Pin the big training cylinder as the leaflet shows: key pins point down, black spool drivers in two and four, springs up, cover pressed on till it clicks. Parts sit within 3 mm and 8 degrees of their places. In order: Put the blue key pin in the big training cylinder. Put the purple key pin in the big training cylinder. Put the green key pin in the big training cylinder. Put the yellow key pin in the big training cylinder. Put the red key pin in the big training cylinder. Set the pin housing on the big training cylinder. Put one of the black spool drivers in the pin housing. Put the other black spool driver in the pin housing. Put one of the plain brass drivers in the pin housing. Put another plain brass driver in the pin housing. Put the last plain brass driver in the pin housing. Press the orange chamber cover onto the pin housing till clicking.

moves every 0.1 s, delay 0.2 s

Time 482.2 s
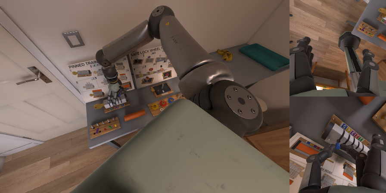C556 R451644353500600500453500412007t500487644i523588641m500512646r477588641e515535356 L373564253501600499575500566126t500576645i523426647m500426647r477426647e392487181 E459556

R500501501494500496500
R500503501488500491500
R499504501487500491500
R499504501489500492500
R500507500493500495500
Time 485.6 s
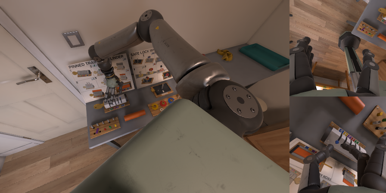C556 R451641353514597481452490413020t500480645i523600631m500519647r477603629e506536353 L373564253501600499575500566126t500576645i523426647m500426647r477426647e392487181 E459556

Rt500459503m500543502
Rt500455498m500545497
Rm500531495
Rt500479495
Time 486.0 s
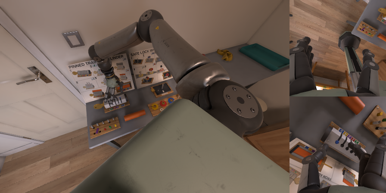C556 R451641353514597481452490413081t500452651i523600631m500551652r477603629e506536353 L373564253501600499575500566126t500576645i523426647m500426647r477426647e392487181 E459556

hold
hold
R499499497500492500500t500499499i500502498m500499500e489495494
R497499496500484499500t500504499m500495500
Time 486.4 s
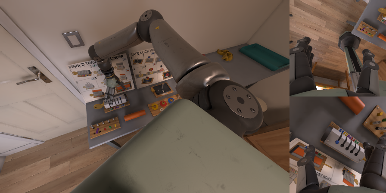C556 R451641353514597481452490413126t500426646i523600631m500573647r477603629e506536353 L373564253501600499575500566126t500576645i523426647m500426647r477426647e392487181 E459556

R496498495500482499500t500507499m500492499
R496499493500482499500t500509499i500503497m500491499
R495501485500482499500t500510499m500490499
R493502477500482499500t500509500m500490500
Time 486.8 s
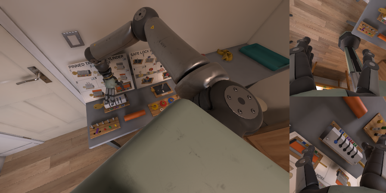C556 R449641352519597484472490405117t500431645i523599632m500566647r477603629e499533349 L373564253501600499575500566126t500576645i523426647m500426647r477426647e392487181 E459556

R491502472501482499500t500507500m500490500
R490502470501482499500t500506500m500489500
R491502468500482499500t500506500m500489500
R491502469500482499500t500507500m500489496
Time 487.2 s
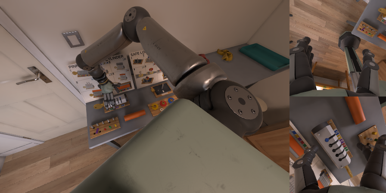C556 R446642342525596491499491400095t500441645i523599632m500554647r477603629e490532343 L373564253501600499575500566126t500576645i523426647m500426647r477426647e392487181 E459556

R491502469501482499500t500508499m500489491
R492502469501483499500t500509499m500489487
R492502469501483499500t500509497m500490488
R492503469501482499500t500509494m500490493e479496477
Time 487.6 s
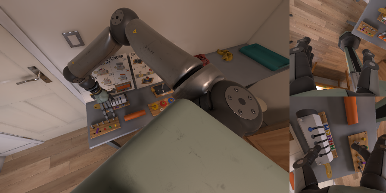C555 R441644328528596499526492404072t500449645i523599632m500538640r477603629e482532336 L373564253501600499575500566126t500576645i523426647m500426647r477426647e392487181 E459556

R492503470501482500500t500509491m500490497
R491502469500482500500t500509488m500490499
R491502469500482499500t500509489m500495499
R492502470501482499500t500509493m500495500
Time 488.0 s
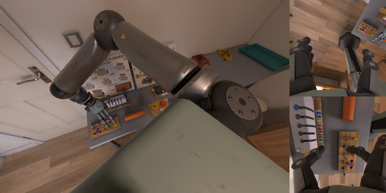C555 R437645315528596508552492415047t500461638i523599632m500526631r477603629e473531326 L373564253501600499575500566126t500576645i523426647m500426647r477426647e392487181 E459556

R492503470501482500500t500508497m500496500e484506477
R492503469501482500500t500507500e485510478
R492503471501483500500t500506501e485507475
R491505474501482500500t500506500e486505474
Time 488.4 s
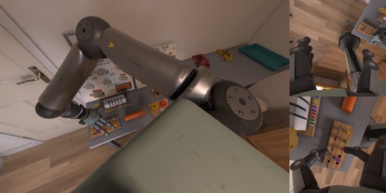C555 R433647302525595517573493432030t500471628i523599632m500520631r477603629e466533316 L373564254501600499575500566126t500576645i523426647m500426647r477426647e392487181 E459556

R490507480501482500500e488510478
R489509484502482500500t500504500e490515482
R490510490501482500500t500500499i500503497m500497499r500499501e493516488
R491511495501482500500t500499500i500504497m500500501r500499500e496521496
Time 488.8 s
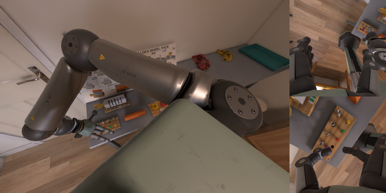C555 R428650292520595525589493454023t500477629i523599632m500519631r477603629e461537306 L373564254501600499575500566126t500576645i523426647m500426647r477426647e392488182 E459556

R491512499501482501500t500500499m500499500r500500499e498522500
R491513501501483501500t500502500m500501500r500501499e499521501
R491513504501483501500e500518500
R491512505501485501500e499512500
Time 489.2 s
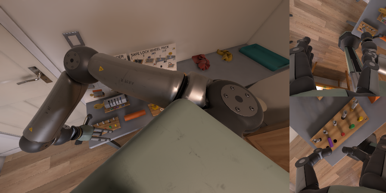C555 R423655290512594531598494480022t500478628i523602630m500518631r477602629e460545305 L373564254501600499575500566126t500576645i523426647m500426647r477426647e392487182 E459556

R495507503501492501500e498507499
hold
hold
R502498500500500500500
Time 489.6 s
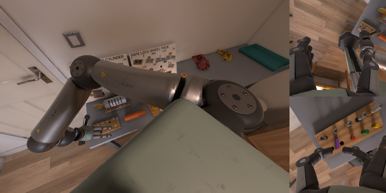C555 R420659291506594534600495497021t500479629i523603629m500518630r477603629e460548305 L373564254501600499575500566126t500576645i523426647m500426647r477426647e392487182 E459556

R502499500
R501500500
R501506500500502501500
R501511499500504501500e500516499
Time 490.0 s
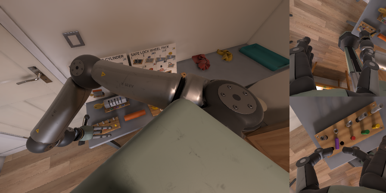C555 R419659292506594534600495497021t500479629i523603629m500518630r477603629e459548305 L373564254501600499575500566126t500576645i523426647m500426647r477426647e392487182 E459556

R501511499500503501500e500516499
R501509499500502501500e500514499
R501508499e500510498
R502507500e500510499
